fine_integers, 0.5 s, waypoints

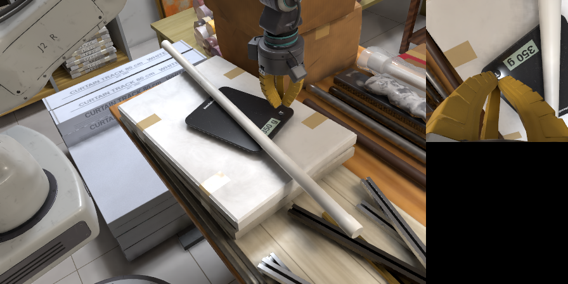R 596 -99 148, 0 0 -100, -98 22 0, 1. Camera 104 -540 664, 41 61 -68, 75 -65 -13
59595,-9918,14799,19659,-24469,-39,53

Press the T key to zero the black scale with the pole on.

57147,-10448,23299,19682,-24505,-12,5121
